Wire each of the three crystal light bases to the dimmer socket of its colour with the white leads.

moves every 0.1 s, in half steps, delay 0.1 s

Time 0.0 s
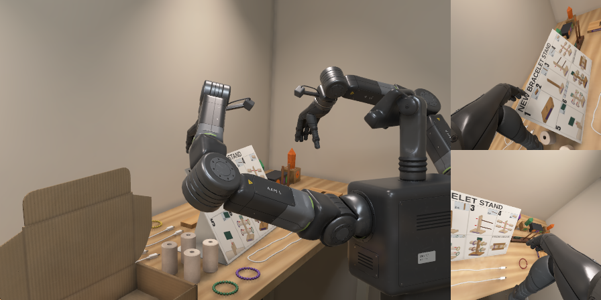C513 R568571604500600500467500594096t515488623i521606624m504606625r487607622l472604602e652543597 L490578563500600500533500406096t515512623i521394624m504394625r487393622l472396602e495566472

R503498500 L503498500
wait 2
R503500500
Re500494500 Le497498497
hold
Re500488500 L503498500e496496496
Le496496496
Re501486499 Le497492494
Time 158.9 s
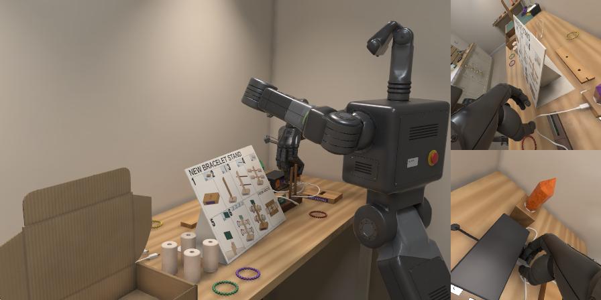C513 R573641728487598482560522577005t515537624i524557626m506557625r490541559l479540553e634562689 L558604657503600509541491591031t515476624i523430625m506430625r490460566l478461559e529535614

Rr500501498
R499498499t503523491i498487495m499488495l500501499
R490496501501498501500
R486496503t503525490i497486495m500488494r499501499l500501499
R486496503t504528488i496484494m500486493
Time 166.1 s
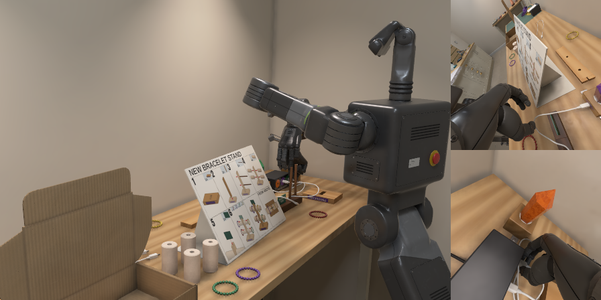C513 R579641738487597481560523577005t513536624i524556625m506557625r490540561l479539555e634564689 L558604657503600509541491591031t515476624i523430625m506430625r490460566l478461559e530535614

Rl500500498
Rr500501497l500501498
R480492503t507533484i497484493m499483491l500501498
R473490504503498506500t507534483i497483493r500501498
R470490504i497483492r500501499l500501499
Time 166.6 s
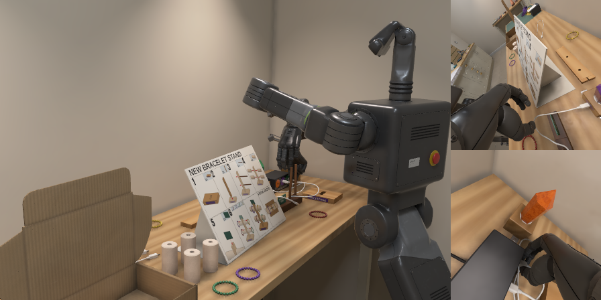C513 R578641739487597482560523577005t510537623i523557625m508558625r490541557l478541552e633564689 L558604657503600509541491591031t515476624i523430625m506430625r490460566l478461559e529535614

R476492502r500501499l500501499
R477490500m497482490
Rr499501499
hold
R480490500
R492492497501496501500
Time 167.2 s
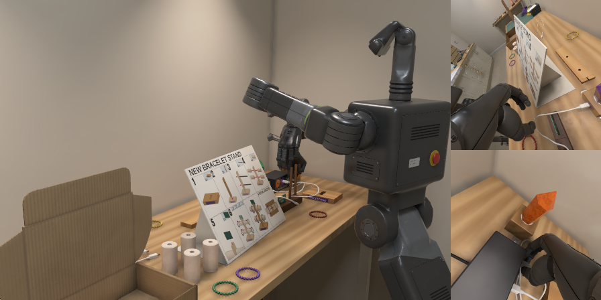C513 R577641739486597482561523576005t509537623i524556625m507558625r490542556l478542551e633564688 L558604657503600509541491591031t515476624i523430625m506430625r490460566l478461559e529535614

R501496496500496500500
R507496493
R510498490500498500500
R510498490
hold
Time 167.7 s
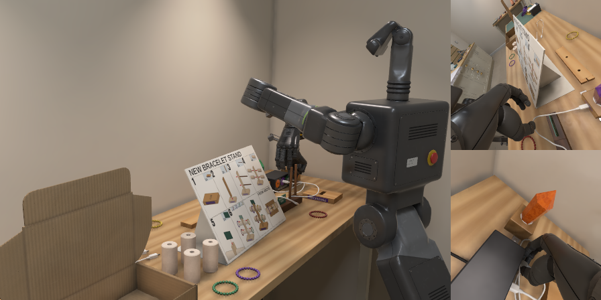C513 R578641738486597482560523577005t511537623i525556625m507558625r490542556l478542551e637563691 L557604658503600509541491591031t515476624i523430625m506430625r490460566l478461559e529535613

hold
hold
hold
R503498497t502518493i497491497m499491496 L496480504501516501500
R499498499t499500500i500499500m501500500 L493464513504532501500e511466497
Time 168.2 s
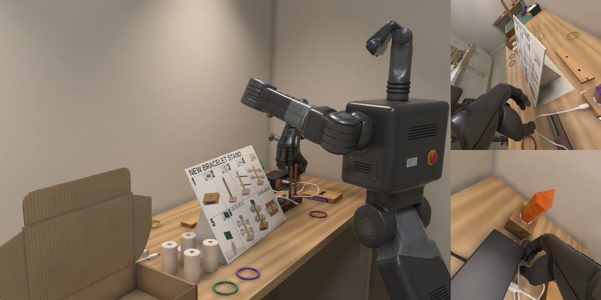C513 R578641738486597482560523577006t513537624i525557625m507558625r490542556l478542551e637563691 L557603658503600509544491589031t515476624i523430625m506430625r490460566l478461559e529534613

R497498500t499499500i500501500m500501500 L492450517504544501500e517444491
R499494499t500499500i500501500m500501500 L490450518506552500500
R504478499t500499499i500502499m500502499 L487450518506556500500
R511460500500502500500t500498499i500503499m500502499 L486454517506556500500
R518442493501510499500t501492500i500509499m500508499r500500503l500499501 L487456516504556499500
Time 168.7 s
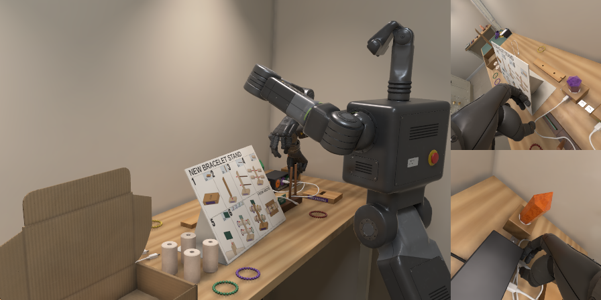C513 R579637739486597482560523577011t512534623i525560625m507561625r490542556l478542551e638561691 L555591663507599511578487561031t515476624i523430625m506430625r490460566l478461559e531524610

R525434480501520499500t502490501i499511501m499510500r500499504l501498505 L490456516504556499500
R530430467503536500500i499508501m499507500r501497504l500499504 L492458514504556499500
R534432460503550500500t502496501r500499505l500499503 L492458514506556497500
R535438456501556499500r500499505l500500502e518460504 L490462513506556497500e487492482
R535440456503558497500r500501503 L489460514506556497500e477486466
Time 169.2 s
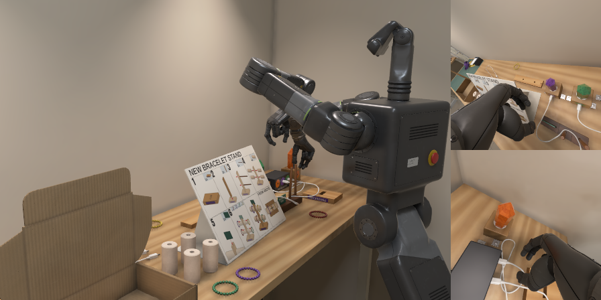C513 R586621732482598489582521554031t515524625i524570625m506570625r490540563l478540556e645550694 L553581667515598509597484516031t515476624i523430625m506430625r490460566l478461559e526519603

R534444455503560497500r500500502l501500502 L489460514504556496500e477490466
R535448453503560497500r500500502 L489458514504556496500e476492465
R535452453500558497500l500500502 L490460516503558497500
R534450455500558497500l500500502e517470500 L490458516501556496500
R532454453500558497500e513456496 L490456518501556496500
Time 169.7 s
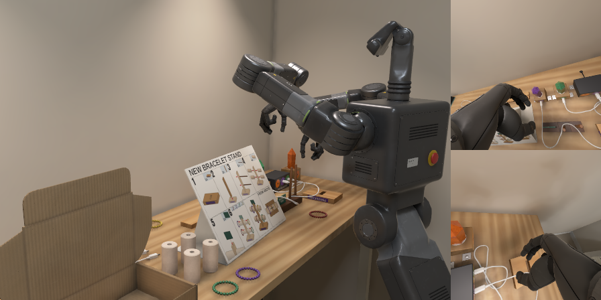C513 R595609722481598501598518508031t515524625i524570625m506570625r490540566l478540559e651542695 L550571672521598503593481468031t515476624i523430625m506430625r490460566l478461559e521518595

R532454453501560496500e513448493 L490456518503556494500e477520483
R532456453501558496500e517458494 L489452520501556496500
R534456455499560496500 L487450518500556494500
R532460456499558496500 L490452518501548496500
R531462457499558496500 L494460517500538497500
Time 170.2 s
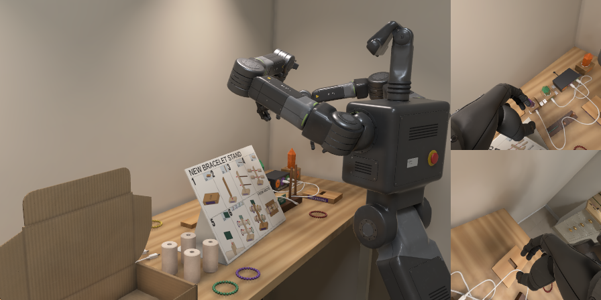C513 R603598711488599510590515459031t515524625i524570625m506570625r490540566l478539560e657533694 L547560677525597493567477429031t515476624i523430625m506430625r490460566l478461559e517521592

R530462456499558496500 L496474510500522500500
R531460457499558496500
R531460457499558496500 L501496499501502499500
R530462459500558497500
R528464457497558497500e547480496
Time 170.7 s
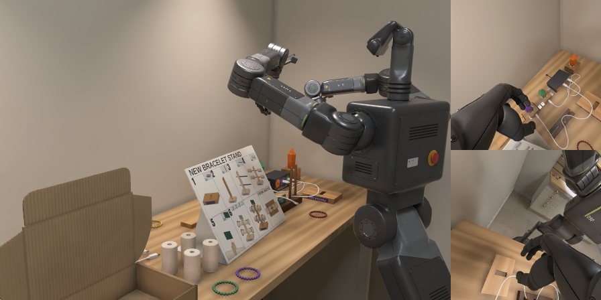C513 R611589701497599514559513421031t515524625i524570625m506570625r490540566l478539560e667529694 L547556678525596490559477423031t515476624i523430625m506430625r490460566l478461559e517521592

R530464459497558497500
R530462459497558497500
R530464459497558497500
R531464457497558497500
R532462456497558497500
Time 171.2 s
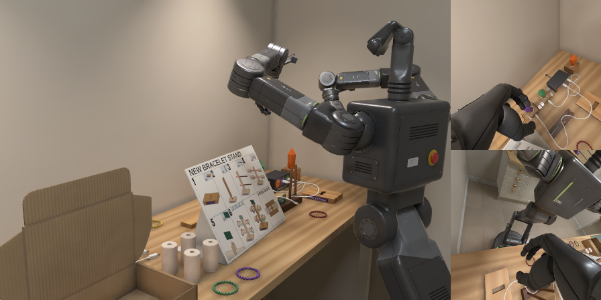C513 R619580691506599511513510401031t515524625i524570625m506570625r490540566l478539560e682524692 L547556678525596490559477423031t515476624i523430625m506430625r490460566l478461559e517521592

R534460455496558499500
R534458455496558499500
R532462456496550499500
R528466460496540499500
R517480474497524500500 L499498496
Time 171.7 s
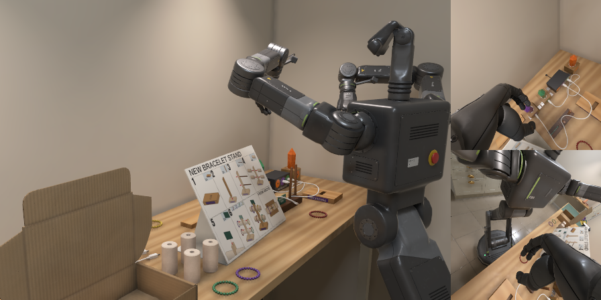C513 R627571680511599504469507405031t515524625i524570625m506570625r490540566l478539560e700524687 L547556678525596490559477423031t515476624i523430625m506430625r490460566l478461559e517521592

hold
hold
R497498497
hold
hold
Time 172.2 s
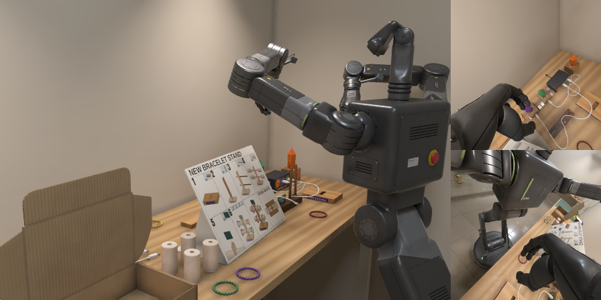C513 R628570679511599503465507407031t515524625i524570625m506570625r490540566l478539560e702524686 L546557678525596490559477423031t515476624i523430625m506430625r490460566l478461559e517521592

hold
L500496494
hold
hold
L500498497
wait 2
B501502502
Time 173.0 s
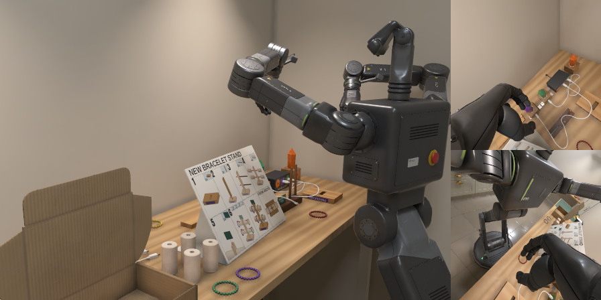C513 R628570679511599503465507407031t515524625i524570625m506570625r490540566l478539560e702524686 L547556678525596490559477423031t515476624i523430625m506430625r490460566l478461559e517521592

B502507508
B504515516
B506525526
B509534535
B510541542
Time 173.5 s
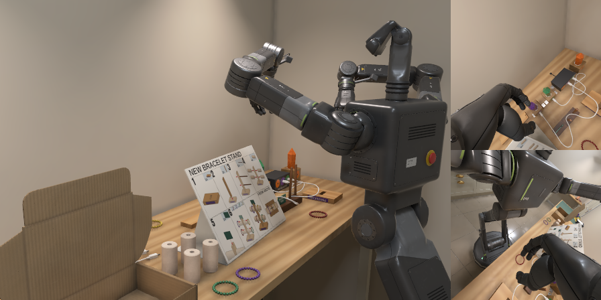C513 R617570677510599503470506405031t515524625i524570625m506570625r490540566l478539560e685524688 L536556671525596491563477426031t515476624i523430625m506430625r490460566l478461559e507521581

B511548550
B512554556
B513559562
B514564567
B515567570
